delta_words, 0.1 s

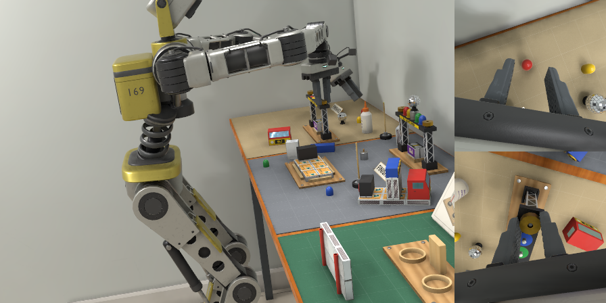R 243 408 1779, 0 100 0, -85 0 -53, 25. L 401 473 2051, 51 82 -27, -47 0 -88, 40. Base. Camera 542, -4 29 96, 99 14 0

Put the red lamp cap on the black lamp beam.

R right 0 cw 7 close 10 B500500500
